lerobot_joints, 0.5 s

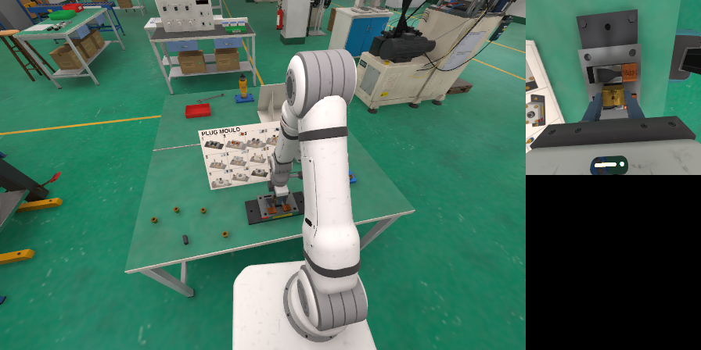R joints -6 34 128 -1 17 -91, 464 40 892, 1 0 -100, -99 -12 -1, 40. Torso joints 574. Base. Camera 1 144 1601, 64 -5 -76, -8 -100 0
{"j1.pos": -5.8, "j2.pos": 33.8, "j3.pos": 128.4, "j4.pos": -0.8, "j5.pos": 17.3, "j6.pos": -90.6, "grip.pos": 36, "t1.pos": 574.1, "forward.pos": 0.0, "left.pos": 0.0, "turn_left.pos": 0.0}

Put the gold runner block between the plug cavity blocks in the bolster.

{"j1.pos": -5.6, "j2.pos": 36.3, "j3.pos": 128.0, "j4.pos": -0.9, "j5.pos": 15.3, "j6.pos": -91.2, "grip.pos": 0, "t1.pos": 574.1, "forward.pos": 0.1, "left.pos": 0.0, "turn_left.pos": 0.0}
